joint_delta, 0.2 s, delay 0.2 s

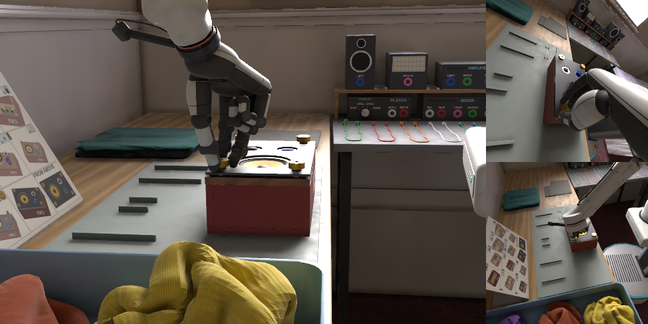R joints -25 34 94 -57 95 114, 573 110 136, 1 0 -100, -27 -96 0, 16, tips 21 48 176, 34 85 178, 9 85 177, -14 59 80, -31 59 73. Torso joints 515. Base. Camera 257 999 347, 29 -93 -23, -96 -29 -2

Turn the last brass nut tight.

R588609315615740680485t502514496i498492497m500494497r499502499l500500499 B500500500
